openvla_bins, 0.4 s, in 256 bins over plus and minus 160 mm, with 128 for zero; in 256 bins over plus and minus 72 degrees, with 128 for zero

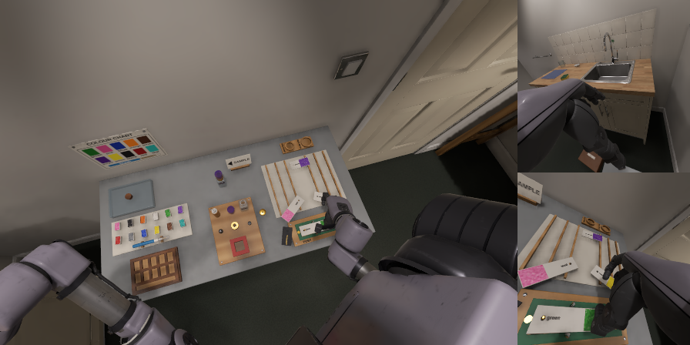R 237 145 825, -6 41 91, 14 -90 42, 29, tips 15 17 108, 24 77 110, 5 44 74, -11 40 66, -27 37 59. L -526 281 483, -38 16 91, 61 -70 38, 96, tips 15 12 123, 26 -105 124, 5 -106 125, -16 -106 122, -40 -102 103. Base. Camera 887, 0 -36 -93

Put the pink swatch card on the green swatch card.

128 127 128 128 128 128 77 128 128 128 128 128 128 128 128 128 128 128 128 128 128 128 128 128 128 128 128 128 255 128 128 128 128 128 128 128 128 128 128 128 128 128 128 128 128 128 128
